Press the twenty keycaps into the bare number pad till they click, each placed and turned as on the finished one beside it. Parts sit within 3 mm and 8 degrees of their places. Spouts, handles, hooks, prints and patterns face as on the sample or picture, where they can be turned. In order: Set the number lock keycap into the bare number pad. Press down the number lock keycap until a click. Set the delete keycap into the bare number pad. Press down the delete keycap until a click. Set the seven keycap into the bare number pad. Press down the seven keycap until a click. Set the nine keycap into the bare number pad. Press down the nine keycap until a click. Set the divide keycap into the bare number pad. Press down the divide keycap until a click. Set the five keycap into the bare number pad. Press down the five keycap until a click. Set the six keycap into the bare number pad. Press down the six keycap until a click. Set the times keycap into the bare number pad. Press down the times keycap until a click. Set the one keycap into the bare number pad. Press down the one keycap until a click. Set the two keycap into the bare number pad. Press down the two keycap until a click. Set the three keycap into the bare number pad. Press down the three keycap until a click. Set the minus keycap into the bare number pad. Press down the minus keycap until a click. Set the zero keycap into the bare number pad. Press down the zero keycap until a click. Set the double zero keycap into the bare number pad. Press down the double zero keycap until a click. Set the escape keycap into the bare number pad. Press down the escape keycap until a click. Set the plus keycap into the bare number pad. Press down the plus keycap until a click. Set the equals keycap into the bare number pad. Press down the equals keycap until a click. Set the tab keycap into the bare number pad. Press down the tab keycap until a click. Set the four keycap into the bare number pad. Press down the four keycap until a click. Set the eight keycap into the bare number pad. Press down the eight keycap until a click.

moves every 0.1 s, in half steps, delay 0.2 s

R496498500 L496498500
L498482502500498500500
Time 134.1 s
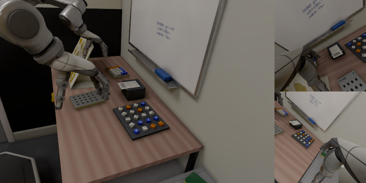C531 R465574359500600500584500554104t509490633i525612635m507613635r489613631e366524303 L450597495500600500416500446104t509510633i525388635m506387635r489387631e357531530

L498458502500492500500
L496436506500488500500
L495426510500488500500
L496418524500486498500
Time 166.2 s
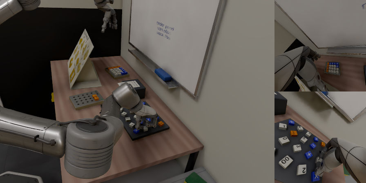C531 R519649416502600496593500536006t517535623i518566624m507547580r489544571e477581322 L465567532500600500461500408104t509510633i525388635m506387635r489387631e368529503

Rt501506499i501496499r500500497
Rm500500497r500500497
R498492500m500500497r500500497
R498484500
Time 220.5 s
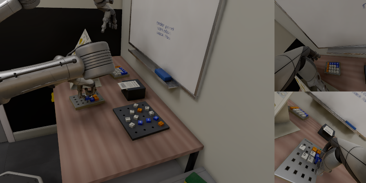C531 R444643464502600502589497546005t517535622i519566624m507547572r489545564e470558386 L465568533500600500461500408104t509510633i525388635m506387635r489387631e368528504

R498506498
R498504498
hold
hold
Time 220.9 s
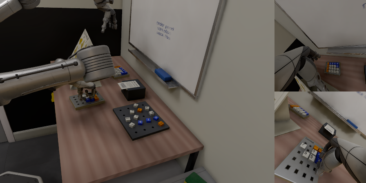C531 R444646464502600502589497546006t517535622i518566624m507548572r489545564e470561386 L465568533500600500461500408104t509510633i525388635m506387635r489387631e368528504

hold
Rt500502499i500498499
R500500498t500499500i500499500
Ri500501500
R500496498t500499500
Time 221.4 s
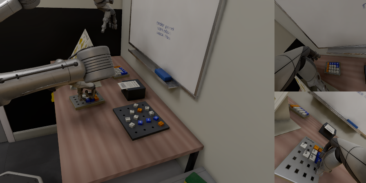C531 R444647464502600502589497546006t517535622i518566624m507548572r489545564e470561386 L465568533500600500461500408104t509510633i525388635m506387635r489387631e368528504

R498492498t500499500i500502500
R496488498500500502500t500497500i500503500m500500502r500500502
R492486495496500506500t499496500i499504500m500499505r500499504
R489486491493500512500m500499506r500499505e501482492
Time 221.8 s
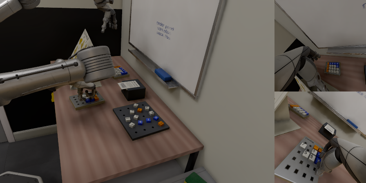C531 R444646464502600502589497546007t517534622i518567624m507548572r489545564e470561386 L465568533500600500461500408104t509510633i525388635m506387635r489387631e368528504

R485492487491498517500m500499505r500499504e499482492
R485500487489498517500m500500503r500500503e503490490
R489510491493500512500m500500502
R496518496
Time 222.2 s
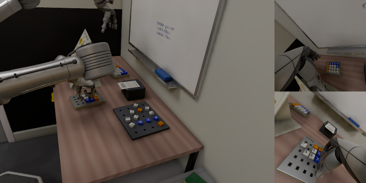C531 R442644462494600498589506546012t516531622i518571624m507547578r489543569e470557384 L465568533500600500461500408104t509510633i525388635m506387635r489387631e368528504

R498524498
R498528498
R496526498498500500500i499504503
R496522496i498507505
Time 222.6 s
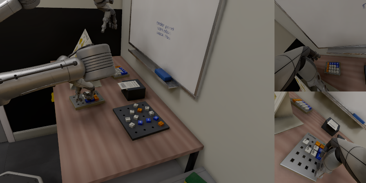C531 R440647461489599495588511546011t516530622i518568621m507547580r489544571e471559384 L465567533500600500461500408104t509510633i525388635m506387635r489387631e368528504

Ri498508506
Ri498510506
R496516496i498511507
R500496496i497513508
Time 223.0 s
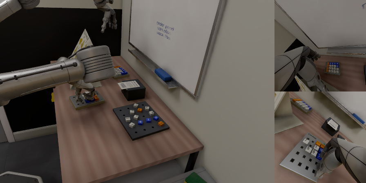C531 R441648461491599496588510545010t516530622i519565619m507547580r489544571e471560385 L465567532500600500461500408104t509510633i525388635m506387635r489387631e368528503

R510474495496504502500i497514508
R546466495498518500500i497513506e501474484
R584466496500532496500i499506502e504476478
R613472496500544494500i501495497e503484482
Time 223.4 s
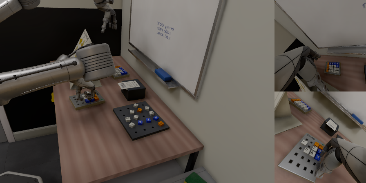C531 R442644461490599495589511543016t516530622i516577627m507547580r489544571e471558384 L465568533500600500461500408104t509510633i525388635m506387635r489387631e368528503

R627480497499550492500i502492496e503494490
R631488497499552492500e500504502
R633492497497552492500e499512510
R633496497497552492500e496518522
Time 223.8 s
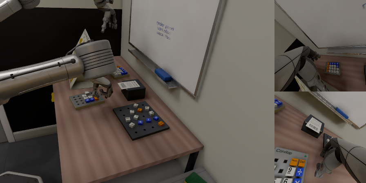C531 R467640461492600497599508512014t516530622i518573624m507547580r489544571e472554379 L465567533500600500461500408104t509510633i525388635m506387635r489387631e368528504

R630500499497552490500i500499500e492524534
R618504498497546490500
R602508497497540492500
R572512497496528494500
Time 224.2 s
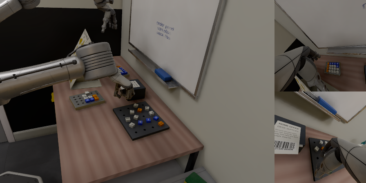C531 R495640461496600497597503475013t516530622i518572624m507547580r489544571e471557382 L465568533500600500461500408104t509510633i525388635m506387635r489387631e368528504

R540512499498516496500
R516508499
hold
hold
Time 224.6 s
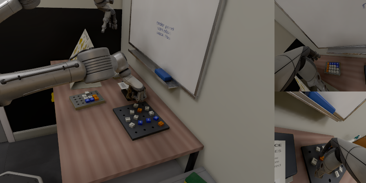C531 R508642460497600496591501458013t516530622i518571624m507547580r489544571e469563388 L465568533500600500461500408104t509510633i525388635m506387635r489387631e368528503

hold
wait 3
R496498500
hold
hold
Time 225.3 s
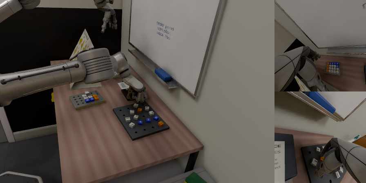C531 R508642461498600496591500458013t516530622i518571624m507547580r489544571e469563389 L465568533500600500461500408104t509510633i525388635m506387635r489387631e368528503

hold
R500520500500506500500
R504538502500510500500t500502500i500498500
R502536504t501505500i500495500
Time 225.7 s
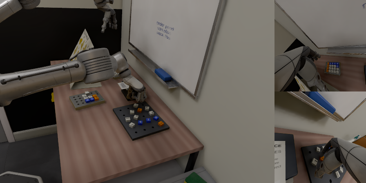C531 R508643461498600496591500458013t516530622i518571624m507547580r489544571e469563389 L465568533500600500461500408104t509510633i525388635m506387635r489387631e368528503

R500520500t501505500i501495500
R498506498t501505500i501495500
R498500498t501505500i500499500
Rt500502499i500498499
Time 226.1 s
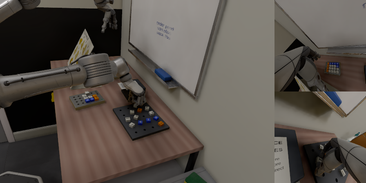C531 R509649461498600496589500454006t517535622i519567624m507547580r489544571e469569392 L465568533500600500461500408104t509510633i525388635m506387635r489387631e368528503

Rt500503499i500495498m500500497r500500497
hold
Rt500504499i501495498m500500496r500500497
R498498498m500500497r500500497
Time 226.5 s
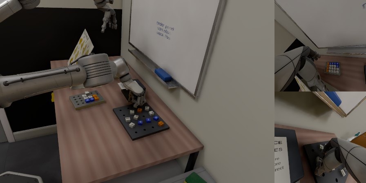C531 R509649461498600496589500455005t517535622i518566624m507547578r489544569e469569392 L465568533500600500461500408104t509510633i525388635m506387635r489387631e368528503

R498492498m500500497r500500497
R498484498e496490506
R498466498m500501497r500501498
R490452497500494498500
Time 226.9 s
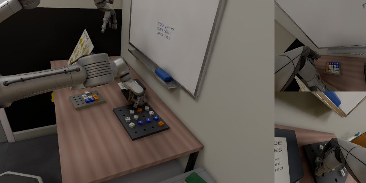C531 R509649461498600496589500455005t517535622i519566624m507547574r489544565e469569391 L465568533500600500461500408104t509510633i525388635m506387635r489387631e368528503

R460446493500468498500
R427448489502440500500
R399460489502416500500e522448419
R384474494502402500500e520462419
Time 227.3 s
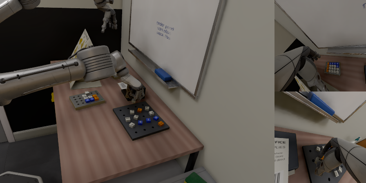C531 R504639461500600496595499469006t517535623i519566624m507548571r489545564e470561388 L465568533500600500461500408104t509510633i525388635m506387635r489387631e368528503

R380486502502396500500e517478427
R379494506502396502500e514492437
R381498512502396504500e511502451
R382502518504396504500e509508463
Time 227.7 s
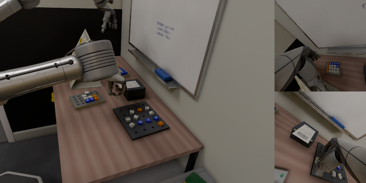C531 R480634460503600498593498537006t517535623i519566624m507548571r489545564e474552371 L465567532500600500461500408104t509510633i525388635m506387635r489387631e368528504

R384504524504396504500e505508480
R386506530504396504500e500504502
R389508536502396504500
R391512541502398504500
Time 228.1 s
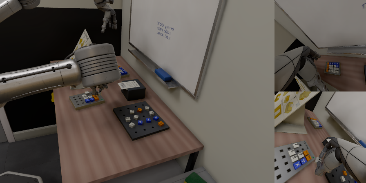C531 R456635465502600501543498590006t517535623i519566624m507548571r489545564e475552364 L465567532500600500461500408104t509510633i525388635m506387635r489387631e368528503

R401516545502406506500e464454582
R415518544502420506500e441428606
R442516534504444504500e437434598
R468514522502468502500e449456573
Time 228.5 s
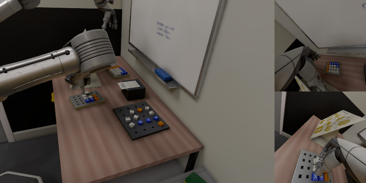C531 R435638473499600502474498597006t517535623i519566624m507548571r489545564e471547373 L465568533500600500461500408104t509510633i525388635m506387635r489387631e368528503

R487508507e469478542
R496502500502496500500e487492519
R498500498e495498510
R498500498500500500500e495500508
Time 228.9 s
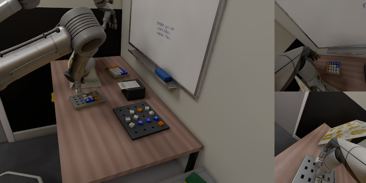C531 R428641477497600502455497589006t517535623i519566624m507548571r489545564e462537388 L465568533500600500461500408104t509510633i525388635m506387635r489387631e368528503

Re495500508
hold
hold
hold
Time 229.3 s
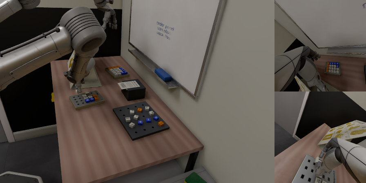C531 R428641477497600502454497589006t517535623i519566624m507548571r489545564e461537388 L465568533500600500461500408104t509510633i525388635m506387635r489387631e368528504

R498512498502498500500
R498524498
R498524498
R498516498500498500500
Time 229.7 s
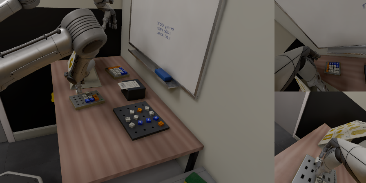C531 R428642477497600503454496589006t517535623i519566624m507548571r489545564e462538388 L465568533500600500461500408104t509510633i525388635m506387635r489387631e368528504

R496510498
R496508498
hold
hold
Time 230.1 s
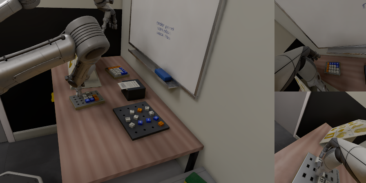C531 R428646477497600503453496588006t517535622i519566624m507548571r489545564e464542388 L465568533500600500461500408104t509510633i525388635m506387635r489387631e368528504

hold
hold
R498500498t500503499i500498499
Rt500501500i500500501
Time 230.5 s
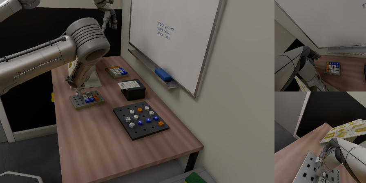C531 R428646477497600503453496588006t517535622i519566624m507548571r489545564e464543388 L465568533500600500461500408104t509510633i525388635m506387635r489387631e368528504

Rt500499500i500501500
R498498498
R498494498t500498500i500502500m500500501r500500501
R498488496t499495500i499505500m500499504r500499504
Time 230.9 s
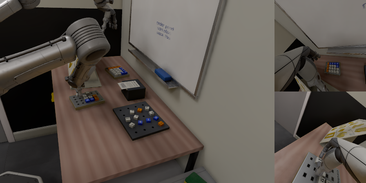C531 R428647477497600503453496588006t517535623i519566624m507548571r489545564e464544388 L465568533500600500461500408104t509510633i525388635m506387635r489387631e368528504

R501486492494500496500m500499506r500499505
R505488488487500491500m499500506r500499505
R509494487481500489500t500499500m499500504
R511500487481500489500r500500502e380414588
